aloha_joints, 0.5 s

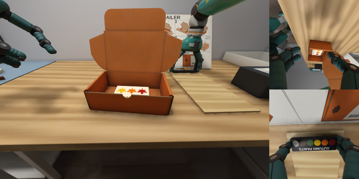R joints 103 36 -104 30 -62 73 -81, 675 -256 824, 1 1 -100, 4 -100 -1, 115, tips 0 -67 146, 12 65 147, -12 64 147. L joints 75 92 -57 114 -55 63 31, 428 229 953, -1 -57 -82, 100 -2 -1, 72, tips 0 45 146, 12 -44 147, -12 -44 146. Torso joints 438. Base. Head 0 32. Camera 194 0 997, 85 0 -53, 0 -100 0
[1.301, 1.609, -0.988, 1.981, -0.966, 1.100, 0.547, 0.57, 0.000, 0.045, 0.146, 0.012, -0.044, 0.147, -0.012, -0.044, 0.146, 1.792, 0.629, -1.817, 0.517, -1.080, 1.278, -1.408, 0.91, 0.000, -0.067, 0.146, 0.012, 0.065, 0.147, -0.012, 0.064, 0.147, 0.438, 0.000, 0.000, 0.000, -0.001, 0.557]

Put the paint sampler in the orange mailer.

[1.297, 1.604, -0.992, 1.978, -0.969, 1.098, 0.545, 0.57, 0.000, 0.045, 0.145, 0.012, -0.044, 0.147, -0.012, -0.044, 0.146, 1.962, 0.941, -1.890, 1.104, -1.118, 1.207, -1.158, 0.79, 0.000, -0.057, 0.148, 0.012, 0.056, 0.149, -0.012, 0.055, 0.149, 0.440, 0.000, 0.000, 0.000, 0.000, 0.557]
